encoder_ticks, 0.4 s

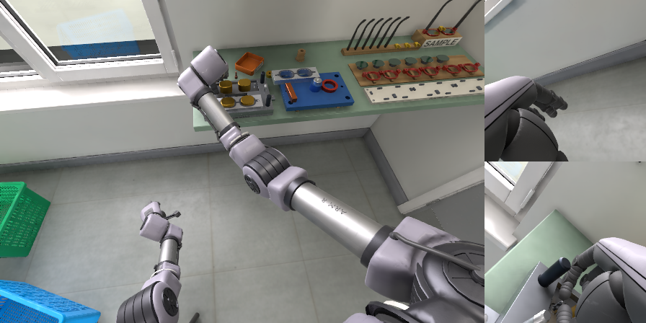R joints 57 0 50 -27 -71 31, 748 -345 853, 5 -14 -99, 84 -52 12, 0, tips 15 34 108, 21 54 110, 5 45 63, -12 43 56, -28 40 51. L joints 40 -14 4 -62 -16 62, 616 80 479, 0 0 -100, -100 0 0, 96, tips 15 12 123, 26 -105 124, 5 -106 125, -16 -106 122, -40 -102 103. Torso joints 288. Base. Camera 212 -41 1384, 38 -31 -87, -62 -78 0
2696,2046,2615,1744,1235,2399,0,15,34,108,21,54,110,5,45,63,-12,43,56,-28,40,51,2506,1889,2097,1345,1868,2750,96,15,12,123,26,-105,124,5,-106,125,-16,-106,122,-40,-102,103,288,0,0,2048

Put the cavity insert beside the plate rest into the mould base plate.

2713,2046,2628,1749,1208,2385,12,15,28,108,22,65,110,5,43,71,-12,41,63,-28,37,59,2503,1888,2104,1356,1865,2738,96,15,12,123,26,-105,124,5,-106,125,-16,-106,122,-40,-102,103,288,0,0,2048
